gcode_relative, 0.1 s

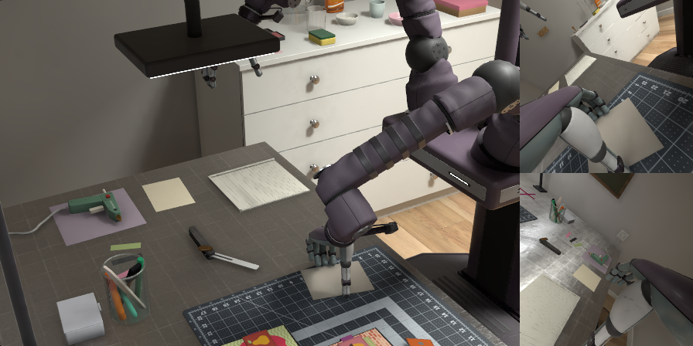R 582 -319 277, 0 0 -100, 100 0 0, 114, tips 15 -24 137, 21 109 141, 4 109 141, -13 110 136, -28 111 118. L 612 227 16, 0 -2 -100, 24 97 -2, 95, tips 14 19 139, 21 -89 140, 4 -93 140, -13 -88 136, -27 -91 121. Camera 1260 1219 923, -38 -79 -49, -89 45 -4

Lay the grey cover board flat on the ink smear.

T2 G91 G1 X0.0 Y0.0 Z0.0 A0.0 B0.0 C0.0 S108.9
T2 M100 (thumb) 0.0 1.7 -1.1
T2 M100 (index) -0.1 -8.9 -0.1
T2 M100 (middle) 0.0 -5.9 0.0
T2 M100 (ring) 0.0 -8.7 0.0
T2 M100 (little) 0.0 -8.7 0.0
